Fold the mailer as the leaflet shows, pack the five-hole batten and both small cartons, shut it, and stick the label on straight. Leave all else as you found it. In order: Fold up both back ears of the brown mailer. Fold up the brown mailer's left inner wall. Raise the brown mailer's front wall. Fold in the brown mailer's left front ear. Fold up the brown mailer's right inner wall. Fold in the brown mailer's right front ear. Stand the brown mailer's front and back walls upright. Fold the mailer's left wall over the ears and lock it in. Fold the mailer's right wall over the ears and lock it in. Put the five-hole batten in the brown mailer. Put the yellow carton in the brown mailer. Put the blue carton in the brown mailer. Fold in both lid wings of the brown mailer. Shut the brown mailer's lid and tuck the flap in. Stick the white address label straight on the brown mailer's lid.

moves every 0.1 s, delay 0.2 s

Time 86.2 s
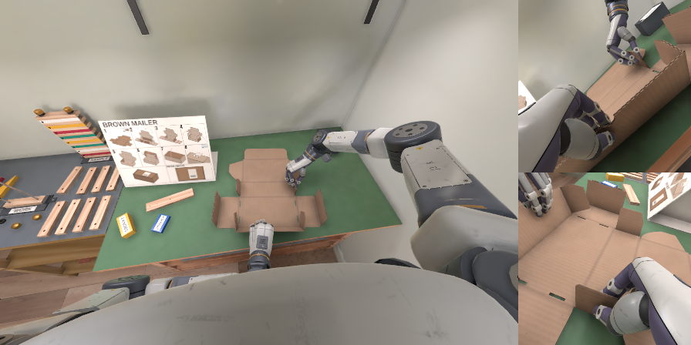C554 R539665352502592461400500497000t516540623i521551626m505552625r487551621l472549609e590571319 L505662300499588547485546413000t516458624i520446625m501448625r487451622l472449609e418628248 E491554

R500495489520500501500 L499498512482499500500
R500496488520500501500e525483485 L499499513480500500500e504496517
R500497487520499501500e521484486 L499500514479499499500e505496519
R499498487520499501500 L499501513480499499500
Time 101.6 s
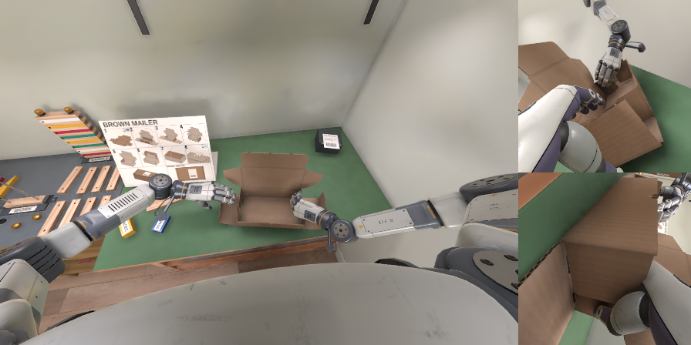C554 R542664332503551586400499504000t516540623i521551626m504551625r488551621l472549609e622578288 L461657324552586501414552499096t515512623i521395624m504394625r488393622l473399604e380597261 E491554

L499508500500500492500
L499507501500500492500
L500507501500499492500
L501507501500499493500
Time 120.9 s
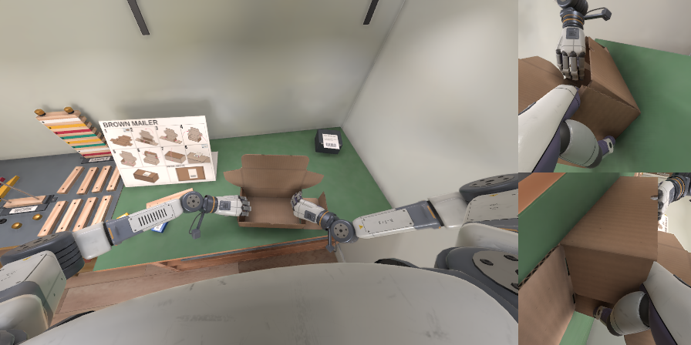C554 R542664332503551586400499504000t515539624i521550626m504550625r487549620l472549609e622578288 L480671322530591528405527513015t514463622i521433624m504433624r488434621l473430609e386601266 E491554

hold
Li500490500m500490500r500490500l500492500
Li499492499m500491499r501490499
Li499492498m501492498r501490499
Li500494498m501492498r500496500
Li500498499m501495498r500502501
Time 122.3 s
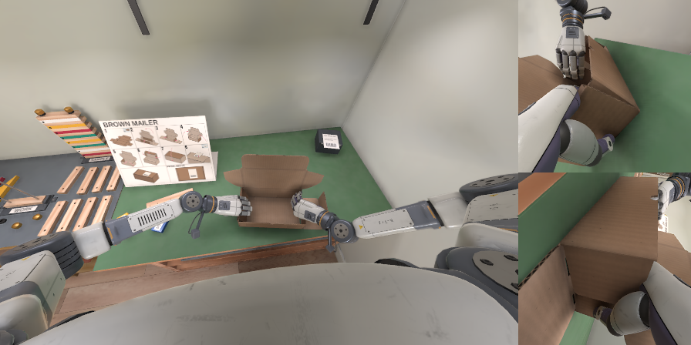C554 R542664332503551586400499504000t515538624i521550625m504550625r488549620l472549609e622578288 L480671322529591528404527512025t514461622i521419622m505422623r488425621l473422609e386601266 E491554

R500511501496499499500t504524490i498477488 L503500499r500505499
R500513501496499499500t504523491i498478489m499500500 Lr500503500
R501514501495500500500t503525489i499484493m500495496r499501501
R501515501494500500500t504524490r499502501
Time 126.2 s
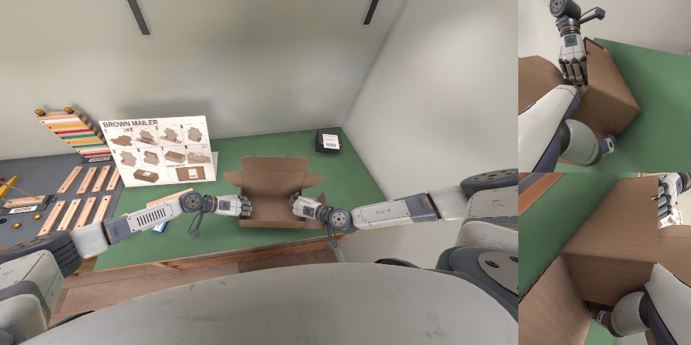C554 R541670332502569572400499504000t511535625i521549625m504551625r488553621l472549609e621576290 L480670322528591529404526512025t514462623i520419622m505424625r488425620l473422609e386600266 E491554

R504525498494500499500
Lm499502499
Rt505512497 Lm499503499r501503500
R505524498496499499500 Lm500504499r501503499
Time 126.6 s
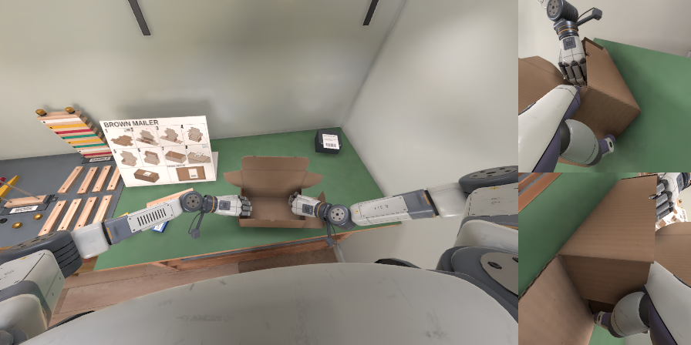C554 R541671333502573569400499503001t511533625i520547624m504551625r488553621l474548609e621576292 L480670322528591529404526512025t514462623i520420622m504424624r488426621l473422609e386601268 E491554

hold
hold
hold
R505522498
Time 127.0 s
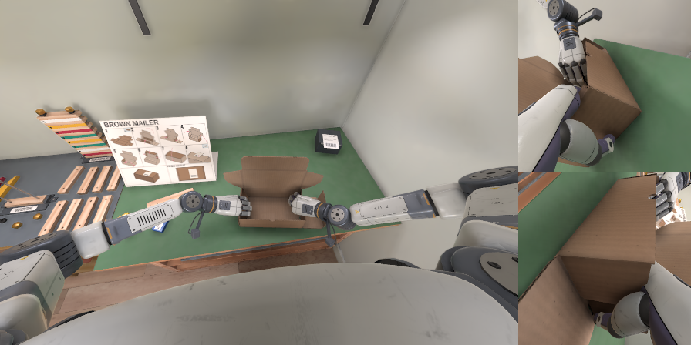C554 R541671333501572569400498504001t511532625i520546624m504551625r488553621l474548609e621576292 L480670322529591529404526513023t514461623i520420622m504427624r489428621l473422609e386601267 E491554

R505520498
R505516498
R505512498
R504509498
R504508498
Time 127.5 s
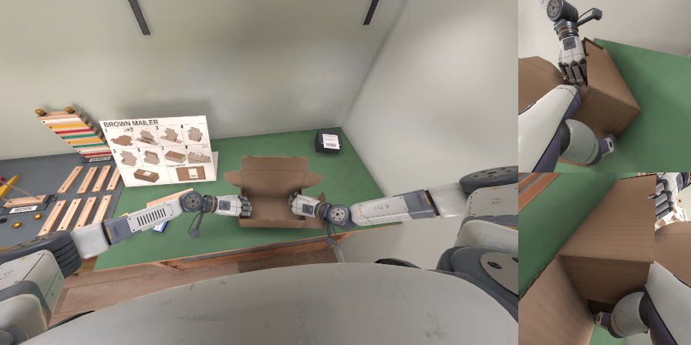C554 R541671333502573569400499504001t511533625i520547624m504551625r488553621l474548609e621576292 L480670322529591529404526513023t514461623i520420622m504427623r489428621l473422609e386600267 E491554

R503508498
hold
hold
Lt502499500i500504503m500499502r499499501l499503500
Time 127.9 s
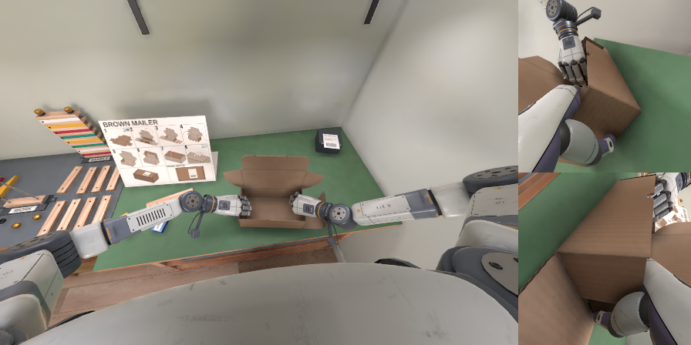C554 R541670332502574568400499503000t512534625i520549625m504551625r488553621l475548609e621575290 L480670322529591529404526513023t514461623i520420622m504427623r489428621l473422609e385600266 E491554

Lt502491497i500509502m500501501r499500501
L501500501500500498500t503485494i500511501m500504500r499501500
L501500501t502483493i500507499r500502500l500501500
L501499501t502482493m500505499r500502500l500502500
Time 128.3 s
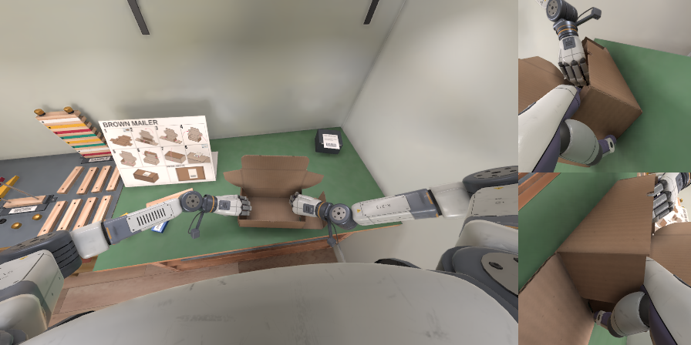C554 R541670332502574568400499503000t512534625i520549625m504551625r488553621l474548609e621575290 L480670322529591529404526513022t515462623i520425625m504427625r488428621l472425609e386600266 E491554

L502498501500501498500t502479491i500504499m500505499r500502500
Lt503476489i500505499r500503499l500502500
Lt503474487i500507499m500504498r500503499
L502498500r500502500
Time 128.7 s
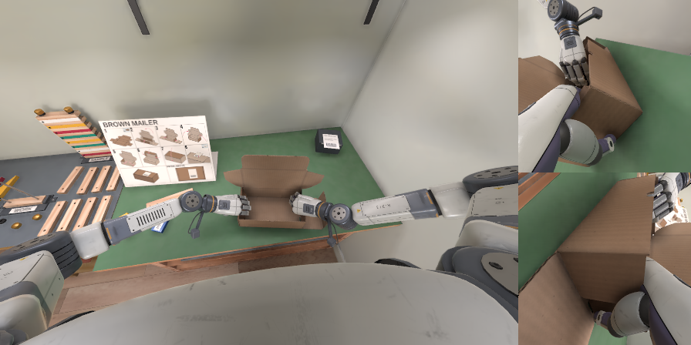C554 R541670332502574568400499503000t512534625i520549625m504551625r488553621l474548609e621575290 L480670322530591529405527512017t515462623i520429624m504431624r488430621l472426609e386601266 E491554

L502498500500501497500t503473488m500504499l500501500
L502498500t503473487r500502500
hold
Lm500502500r499500500
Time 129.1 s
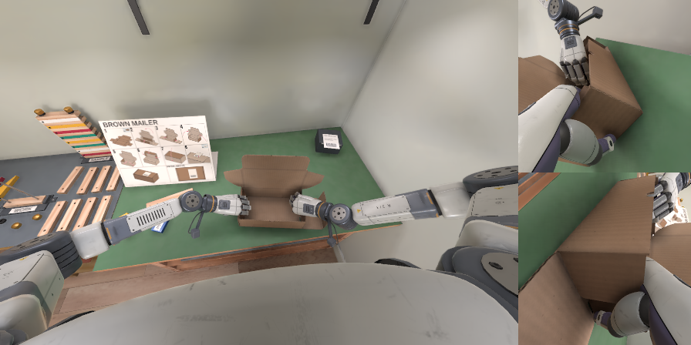C554 R541670332502574567400499503000t512534625i520548625m504551625r488553621l474548609e621575290 L480670322529591529404527512014t515461623i521432624m504433624r488432621l472428609e386601266 E491554

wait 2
Lt498512500i500501500m500500499
Lt499515500i500500501r501500500
Lt499516500i500500499
Lt499513500i500500499m500500501
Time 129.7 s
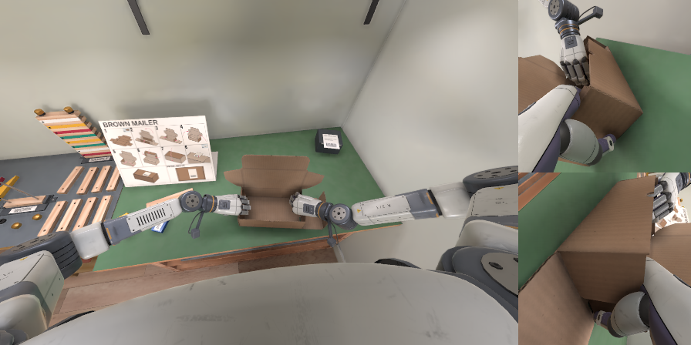C554 R541670332502574567400499503000t512534625i520549625m504551625r488553621l474548609e621575290 L480670322530591529405527512015t515463623i521432624m504433624r487432621l472428609e386601266 E491554

Rt504510497l499500500 Lt499501501
Lt500496500i500501500m500501500
Lt500494500
hold
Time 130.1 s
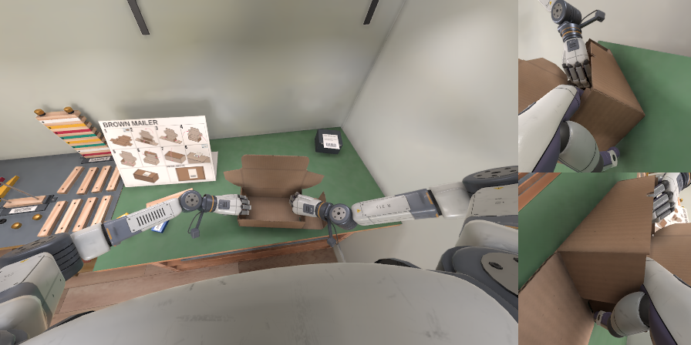C554 R541671332502574568400499503000t512534625i520549625m504551625r488553621l474548609e621575291 L480669322532590529405529513032t513479623i521431623m504432624r488432621l472428609e386602265 E491554

Lt500498500
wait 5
L499501501
hold
hold
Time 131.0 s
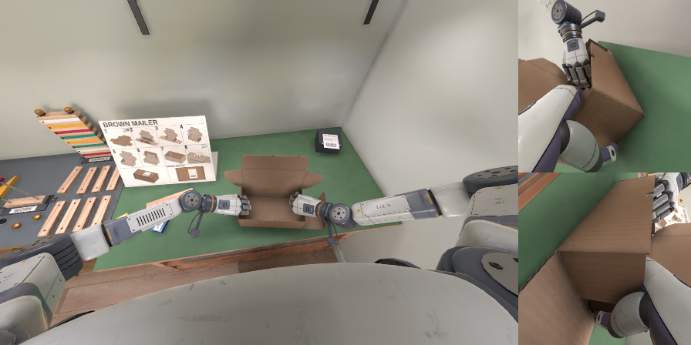C554 R541670332502574567400499503000t512534625i520548625m504551625r488553621l474548609e621575291 L480669322532590529405530513026t513473623i521432623m504433624r488432621l472428609e386602265 E491554

Rt503510498i500494498l501500500
hold
Rl498501500 L501500501t502498501i500494502m500497501r500504501l500505500
L502499501
L504498501500501500500t501498501m500498501r500499500l500505500
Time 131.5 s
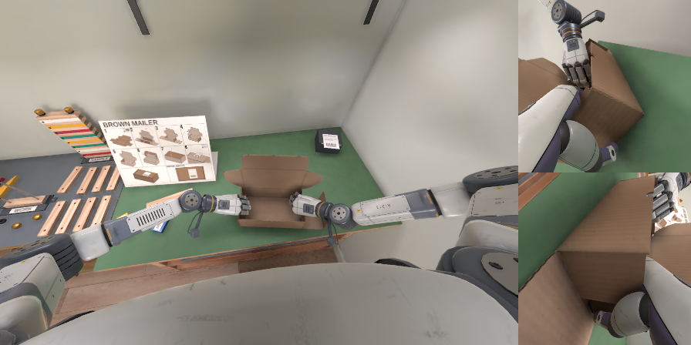C554 R541670332502574568400499503000t512534625i521548625m504551625r488553621l475548609e621575291 L480669322532590529405529513026t513473623i521432623m504433624r488432621l472428609e386602265 E491554

L504497502t500497500r500498499l500506500
L504498502t500496500l500506500
L502499501t500501500l500498500
Lt501489497i500506499m500503499r500501500l500495499
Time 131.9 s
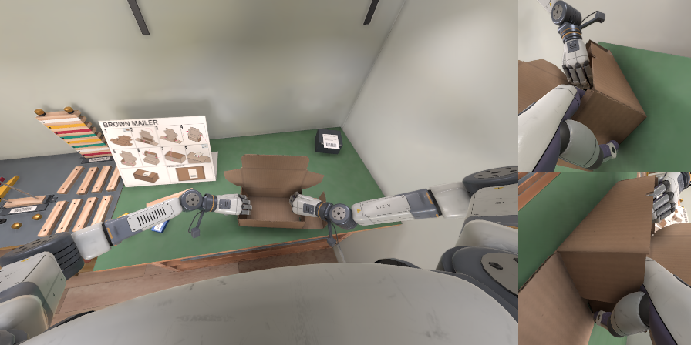C554 R541670332502574568400499503000t512534625i521548625m504551625r488553621l474549609e621575291 L481669322532590528405529514028t515471624i521426625m504430625r488432622l472434610e386601266 E491554

Rl500501500 Lt502477492i500512498m500506498r500502500
Lt503469487i500515496m500508497r500503499l500498500
Lt502474489r500503499l500501500
Rl498501501 Lt502476490i500509498m500505499
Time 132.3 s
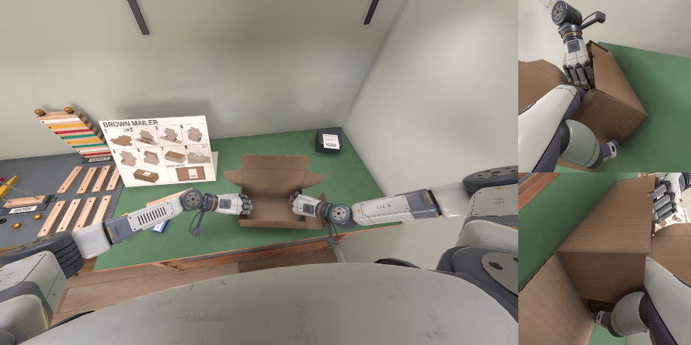C554 R542670332502574568400499504001t512534625i521548625m504551625r488553621l474549609e622575291 L481668322532590528405529514020t516467624i521431625m504432624r488433621l473432609e386601266 E491554

hold
Lt502476490r500501500l500501500
Rl499500500 Lt502475489i500507498m500503499l500501500
Lr500501500
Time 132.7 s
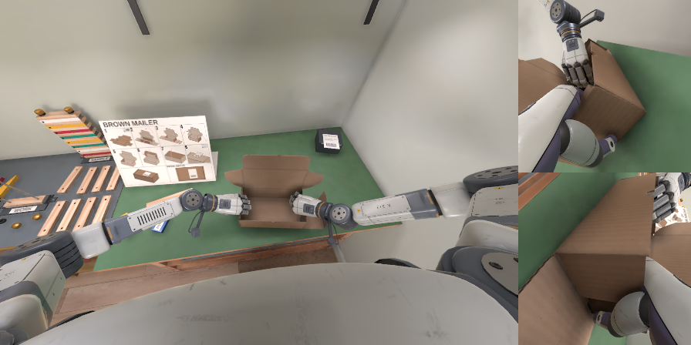C554 R542670332502574568400499504001t512533625i521547625m504551625r488553621l474549609e622575290 L481669322531591529405528513010t516463623i521438623m504438623r488436620l473432609e386601266 E491554

L504499501t501479491i499505499m500502500l500501500
L504500501t500481492i499503499
L503503500t500483493m500501500
L503506500500500499500t500484494i500502499
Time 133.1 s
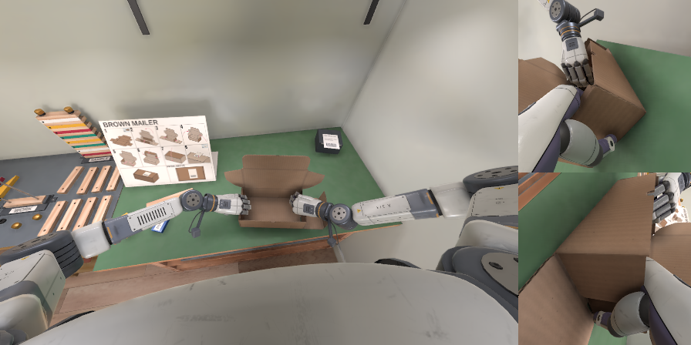C554 R542670332502574568400499504001t512533625i521547625m504551625r488553621l474549609e622575290 L481669322530591529405528513010t516463623i521438623m504438623r488437620l473433609e386601266 E491554

L503509499500500500500t500485495i500502500
L503512499t501486495
L502515499500501500500t501487496i500501500r500500501e505506500
Re497501504 L502518499500500500500t502487495i500502499m501500500
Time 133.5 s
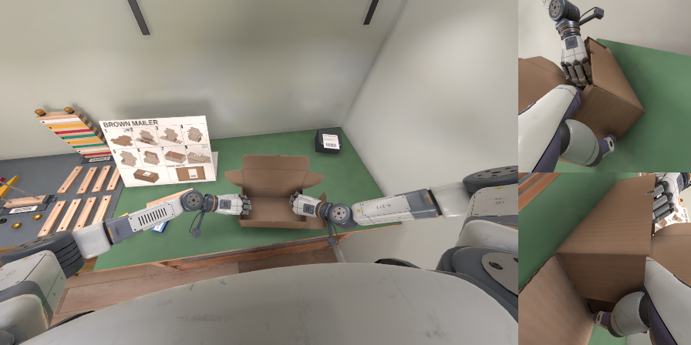C554 R542671333502574568400499504001t512533625i521547625m504551625r488553621l474549609e621575291 L481670323530591529405527512009t515462623i520438623m504438624r488437620l473434609e386601267 E491554

L502520499
L502520499500501500500i500502500r500501500
L502520498t503489497
Lr500501500
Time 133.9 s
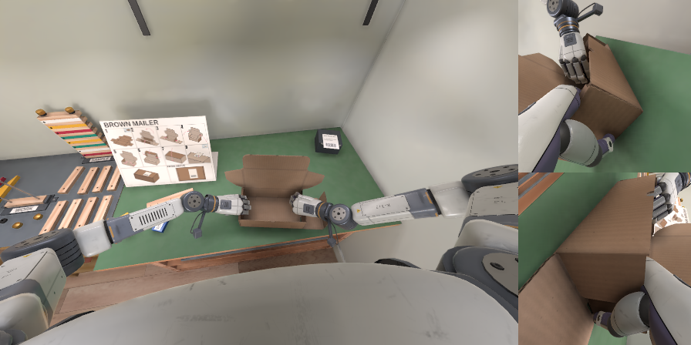C554 R542671333502574568400499504001t511533625i521547625m504551625r488553621l474549609e621575292 L481671324528591529404526510008t514461621i520438623m505438624r488437621l473434609e386601269 E491554

hold
hold
Ri500496499l501500500
L501518499t504481493i500505498m500502499r500501500l500501500
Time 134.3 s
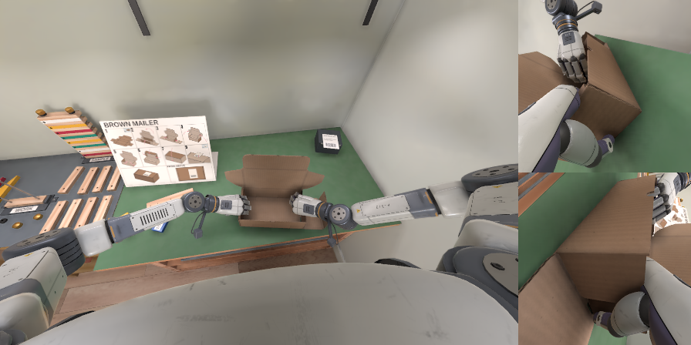C554 R542671333502574568400499504001t511533625i521547625m504551625r488553621l474549609e621574292 L481671323527592529404525510009t513461622i520438624m505438624r488438621l473434609e386600269 E491554

Rt505512497l499501500 L501519499t505479492i500506498
L501520499
L501522499
hold
L501523499
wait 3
Rt504512497l501501500 L501519499t504483494i500502500
L501514499t504485495i500501500m499500500
Rl499501500 L501507499501503500500t504487496i500501500
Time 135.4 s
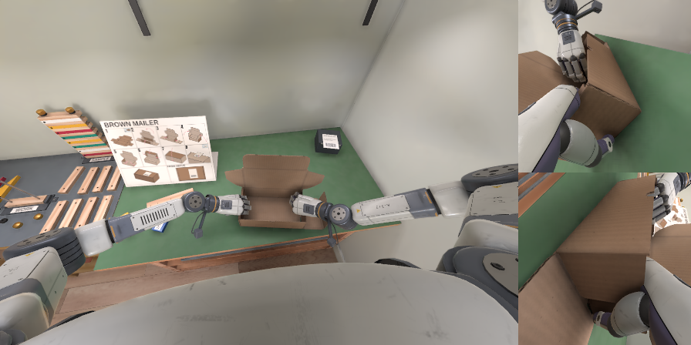C554 R542671333502574568400499504001t512533625i521547624m504551625r488553621l474550609e621575293 L481672324527592529404525510007t513461622i520440623m505439623r488438621l473434609e387601270 E491554

L501500500501502502500t504488496i500501500m500499500r499500500
L502497500501501504500t503489497i500501500
L503495500501500504500t503490497i500501500
L504497500501500504500t502490497i500502500m500502501r501502499e500491510
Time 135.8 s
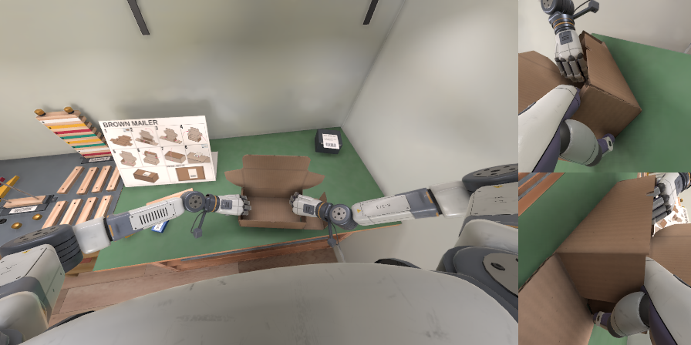C554 R542670332502574567400499504001t512532625i521546624m504551625r488553621l474551609e621574291 L480671323524593529403521511007t514460622i520438624m504438623r487438622l473435609e386599269 E491554

L504500501501499503500e502493510
L504505500500499502500t500490496i500503499m500502500
L503508501t500489496m500502499
L502511501r499500500
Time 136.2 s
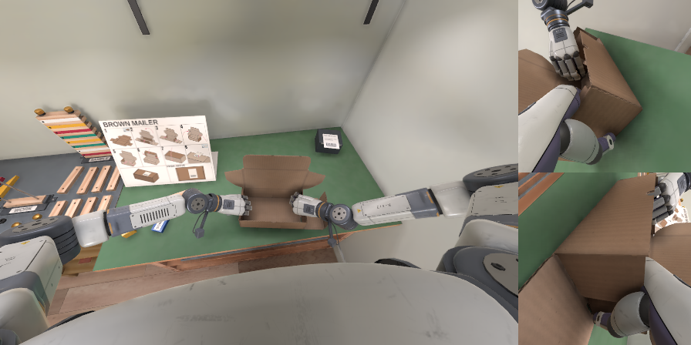C554 R542670332502574567400499504001t512532625i521546624m504551625r488553621l474551609e621574291 L480670322517594530402515510006t515460623i521439624m504439624r488439621l473435609e386595273 E491554

Ri500498500l500501500 L502514501m500501500
L502516501t502489497
Rl499501501 L502517501r500501500
hold
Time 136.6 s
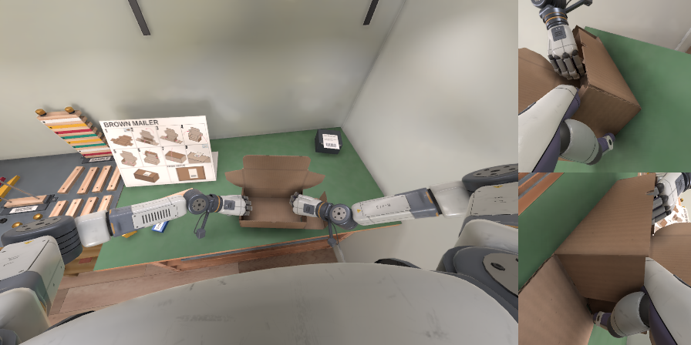C554 R542671333502574568400499504001t512532625i521547624m504551625r488553621l474551609e621574292 L481672323518594530402516509005t515459622i521439623m504439624r487439621l473435609e387596274 E491554

L502517501500501501500i500501500
hold
Rl500499500
hold
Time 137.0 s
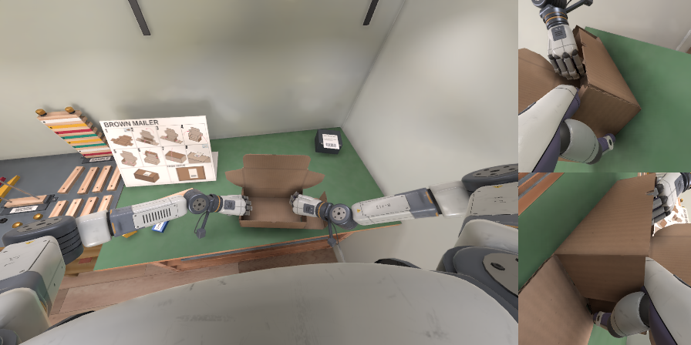C554 R542670333502574568400499504001t512532625i521547624m504551625r488553621l474552609e621574292 L481672323518594530402516509006t515460623i520440623m504439624r487439621l473435609e387596275 E491554

hold
L502516501t501494498
L502514501t500499500i500501500
L502512501t500502500i500498500m500498500r500498500l500498500
L501510501t500504500i500495500m500495500r500495500l500495500
L501507501t500511501i500490502m500493501r500492500l500494500
L501503501t501515501i500488502m500494501
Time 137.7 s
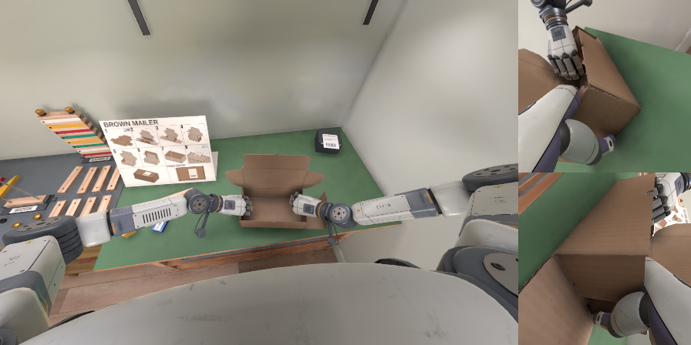C554 R542670333502574568400499503001t512532625i521547624m504551625r488553621l474551609e621574292 L481672323518594530402516509008t514462623i520440623m504439624r487438621l473434609e387596274 E491554

L500496500t501516502i501495502
L499487499t502515502i501501501r500498501
L499475497t502508501i500503500m500499500
L498467496t500499500
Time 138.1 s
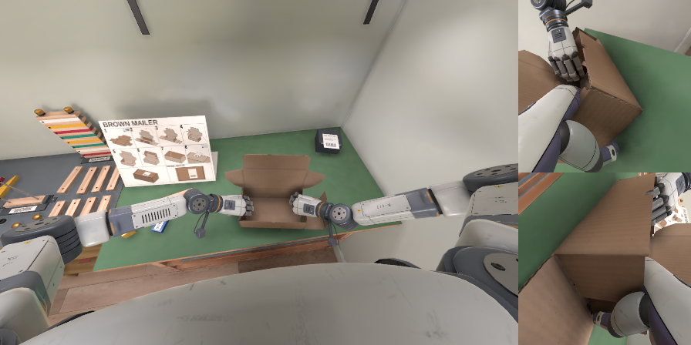C554 R541670332502574567400499503001t512532625i521547624m504551625r488553621l474551609e621574291 L481669322518594529402515510033t515478624i521429625m504431625r487431621l473428609e386595273 E491554

L498462495t500495500
L498464495i500501500
L499470496
L499480497
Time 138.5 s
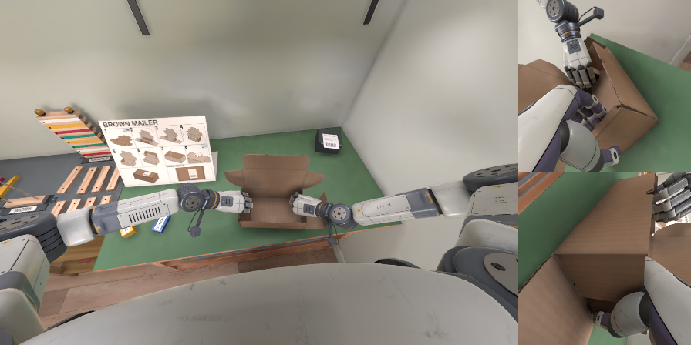C554 R542670332502574567400499503001t512533625i521547624m504551625r488553621l474551609e621574291 L481657320517594530402515510032t515477625i521430625m504431625r487430622l473428609e382590273 E491554

L500490499
hold
hold
hold
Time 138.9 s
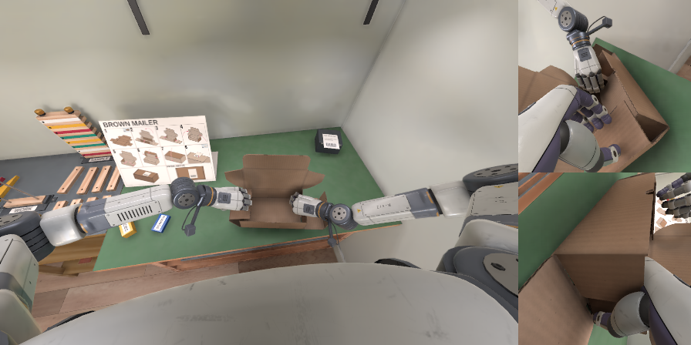C554 R542670332502574567400499503001t512533625i521547624m504551625r488553621l474551609e621574291 L480649319517594530402515510030t516476625i521431625m504431625r487430622l473428609e379587272 E491554

hold
hold
hold
L500502502
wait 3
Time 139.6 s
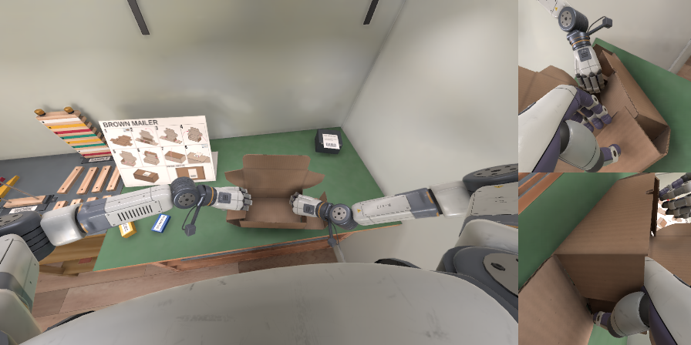C554 R542670332502574567400499503001t512533625i521547624m504551625r488553621l474551609e621574291 L480650319517594530402515510030t516476625i521431625m504431625r487430622l473428609e379587272 E491554

L501500498498500498500t499505500i500494500m500494500r500494500l500494500
L502498494496499496500t499517500i500482500m500482500r501486500l500482500
L503496489493499493500t500528500i500471500m500476501r501476501l499474496e495497495
L503495485491499491500t500530498i500473499m500471500r500474501l500476493
L504495483490499490500m500479500r500479499l500485494
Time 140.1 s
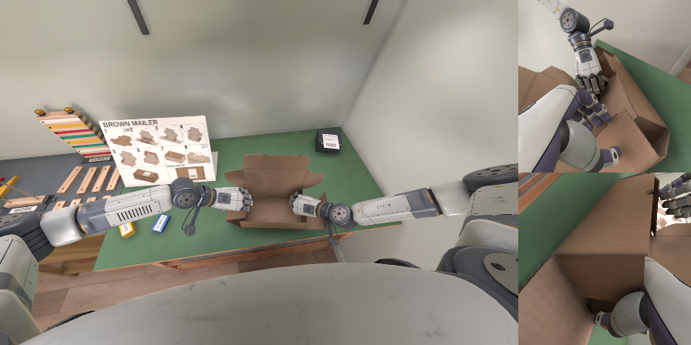C554 R542670332502574567400499503001t512533625i521547624m504551625r488553621l474551609e621574291 L481649317519594528402517509044t515482625i521424626m504423625r487424622l473420610e379587271 E491554

L504495481489498489500i500492499r500488498
L505494481489498488500i500496499
L504494482490498488500
Rt505513496l501500500 L505496483490499488500
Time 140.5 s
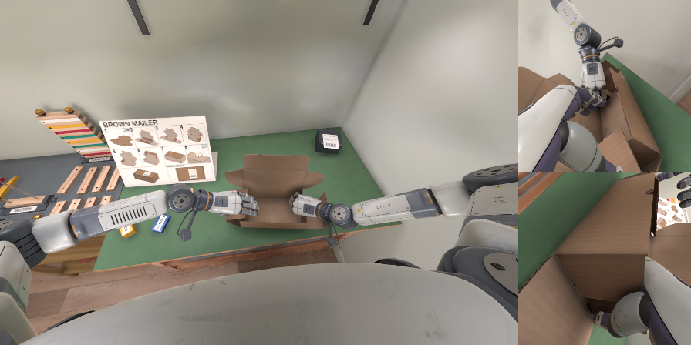C554 R542670332502574567400499503001t512533625i521547624m504551625r488553621l474551609e621574291 L483647310531594516405531504096t515511623i521396625m504394626r488395622l472397603e377587268 E491554

L506499485492499489500
Rl498500500 L507504491494499489500
L508509495497499489500
R501509499 L509512499499500488500
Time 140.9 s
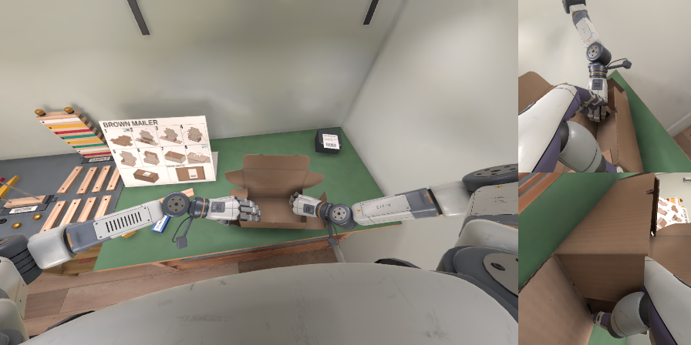C554 R542670332502574567400499503001t512533625i521547624m504551625r488553621l475551609e621574291 L485645302547588505412547497096t515512623i521394624m504393626r488394621l473397603e376594259 E491554

Rl499500500 L510514500500500489500
L510514502500500490500
L509512502501500491500
Rl501500500 L507508505501500493500
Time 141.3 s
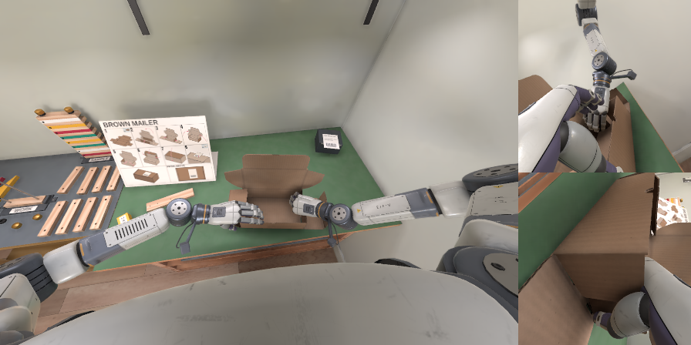C554 R541670332502574567400499503001t512533625i521547624m504551625r488553621l474551609e621574291 L489649301559581503419559496096t515512623i521394624m504393626r488394621l473397603e380602254 E491554

L506504508500500496500e508508502
Rl499500500 L505500511500500498500e506503508
L504499512
R501509499499500499500 L503498510
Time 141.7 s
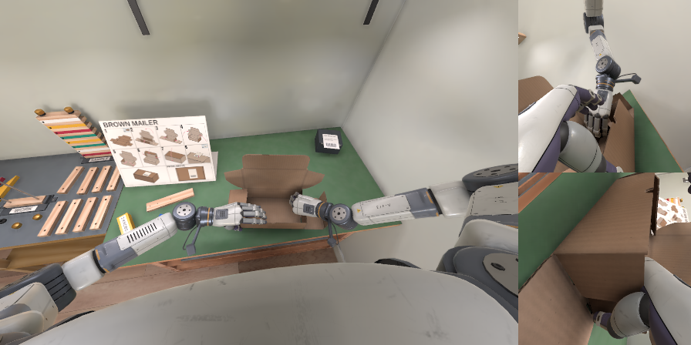C554 R541670332502574567400499503001t512533625i521548624m504551625r488553621l475551609e621574291 L492651302566575504426567496096t515512623i521394624m504393626r488394621l473397603e385608251 E491554

R501509499501500499500 L503498509
R501510498503499499500 L503498506
R501510498504499499500 L503499504
R501510498505499499500t503512498i499496499 L503498502
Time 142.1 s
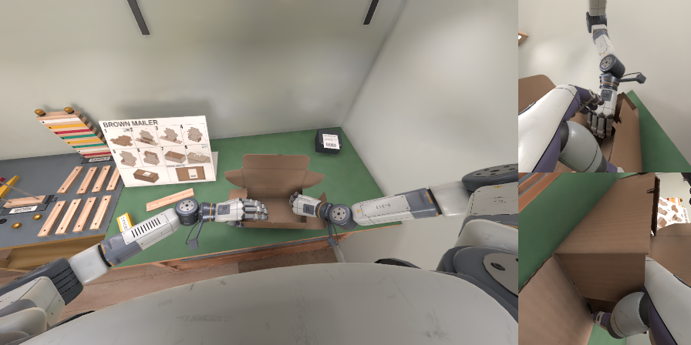C554 R542670332502573568400499504001t512533625i521548625m504551625r488553621l473550609e621574291 L493651306567574504426567496096t516513623i521394624m504393626r488394621l472397603e386609254 E491554

R501510497506500499500 L503498502
R501511497506500500500
R502511496505499500500t503510497 L502499501t498498500
R502512496
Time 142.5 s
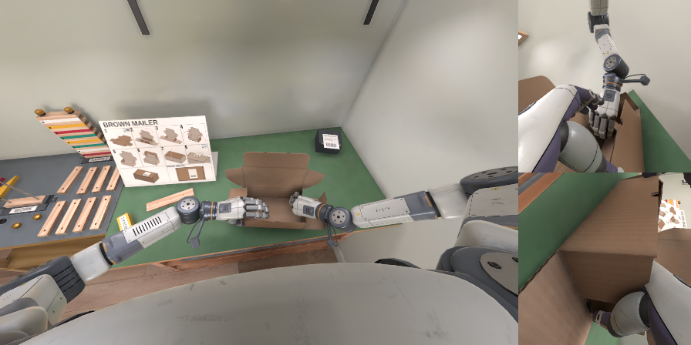C554 R541670333502569572400500504001t513534625i521550625m504551625r488553621l473551609e621576291 L494650306567574504426567496096t516513622i521394624m504393626r488394621l472397603e387609255 E491554

R502512496504499499500 Lt497497500
hold
Lt497497500
Lt498497501
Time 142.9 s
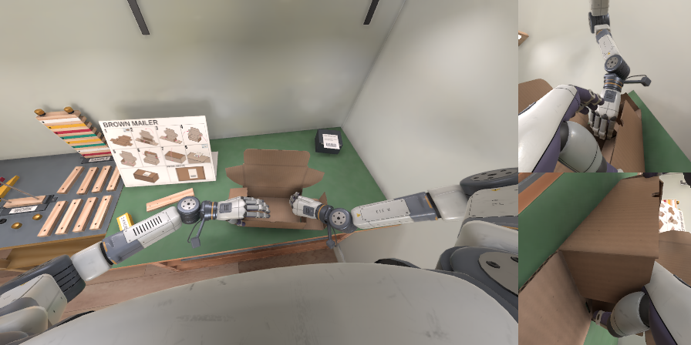C554 R541670333502569573400499504001t513534625i521550625m504551625r488553621l473551609e621576290 L495650306567574504426567496096t516512622i521394624m504393626r488394621l472397603e387609255 E491554

Lt498496501
Lt498495501
Lt497496500
Lt497498500
Lt497498500
Lt497499500
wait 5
Rt504521493i499489496m500497499r500499499
Rt506535484i498481491m501494496r500497499l500499500 L501500501
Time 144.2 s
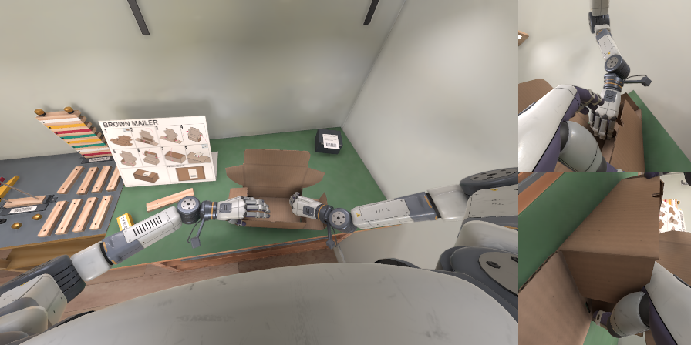C554 R541670332502569573400499504001t513534625i521549625m504551625r488553621l473551609e621576290 L495650306567574504426567496096t516509623i521394624m504393626r488394621l472397603e387609255 E491554

Rt508546474i497475486m501491494r501496498 L502500501500501500500
Rl500498499 L502500500
R501512496m500493496r500497499 L499499499
Rr500499500 L497498496500501499500
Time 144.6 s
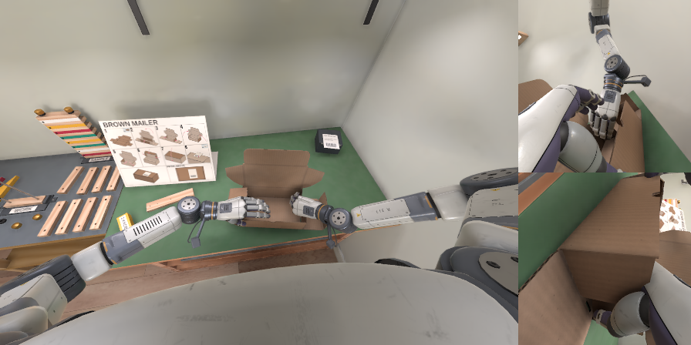C554 R542670333503569573400500504000t513536624i521549625m505548623r488549620l473550609e621576290 L495650306567574503426567496096t516510622i521394624m504393626r488394621l472397603e387609255 E491554

R501514496503499499500 L493498493
R501515496502499499500 L489498490500501498500
R502515496 L481500491500500498500
R502515496502499500500 L473503494500500498500t501502500e487494484
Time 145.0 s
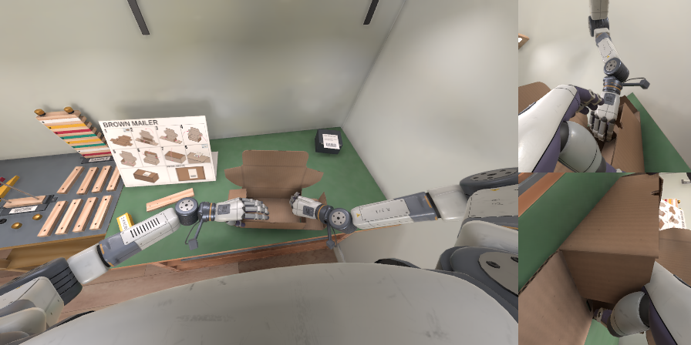C554 R541670332503569572400500504000t513537624i521549625m503548623r488548620l473548608e621576290 L493649304568573503427568497096t514508623i521394624m504393626r488394621l472397603e386608253 E491554

L463507500500500498500t502504500e486491485
L456509506
L459510516
L468510527499500499500
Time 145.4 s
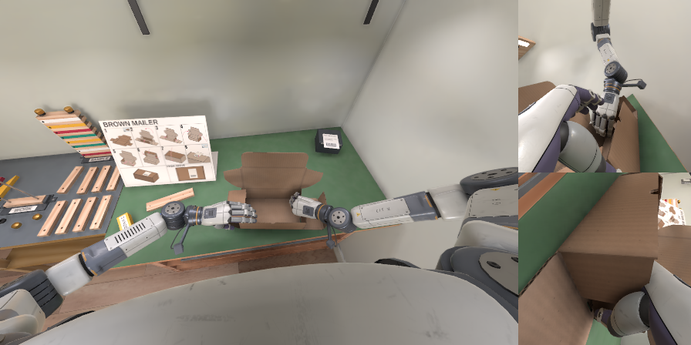C554 R541670332502570571400499504000t512537624i521549625m503548623r488548620l473548608e621576291 L482650302570571504429570497096t514511623i521394624m504393626r488394621l472397603e381606247 E491554

L483509539
R503515497 L495508546e518507532
L502506543
L503504531
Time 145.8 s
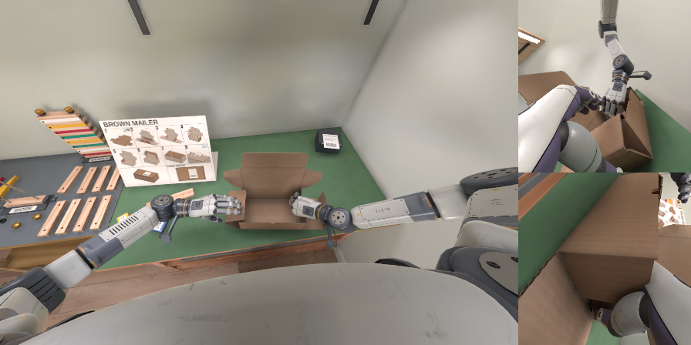C554 R541670332502570571400499504000t512537624i521549625m503548623r488548620l473548608e621576291 L471653313571570503430571497096t515512623i521394624m504393626r488394621l472397603e382606248 E491554

L502503516500500501500
hold
hold
hold
